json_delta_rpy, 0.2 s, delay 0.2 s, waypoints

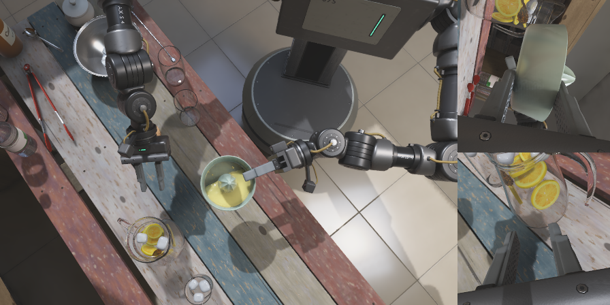R 675 -375 141, 72 28 -63, 32 -95 -6, 33. L 602 -155 179, 60 -80 -1, 16 10 98, 42. Camera 787 -155 1073, -25 -6 -97, -25 97 0

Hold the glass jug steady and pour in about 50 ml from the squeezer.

{"right": {"position": {"x": 22.8, "y": -34.8, "z": -2.8}, "rotation": {"roll": -0.1, "pitch": -5.0, "yaw": -1.0}}, "left": {"position": {"x": 17.8, "y": -25.6, "z": 29.4}, "rotation": {"roll": -3.0, "pitch": 3.4, "yaw": -1.6}, "grip": 0.30}}
